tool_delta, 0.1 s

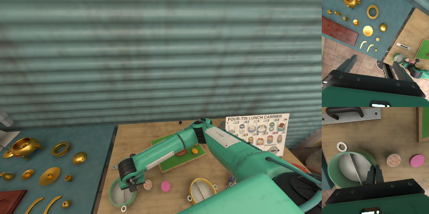R -131 722 209, 1 100 1, 97 -1 26, 4. L -546 286 241, 0 100 0, 94 0 34, 110. Base. Head -20 40. Camera 787, 0 65 76, 100 0 0

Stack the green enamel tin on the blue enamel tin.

R503528467500500492496 L500500500500500500500 B500500500 E500500
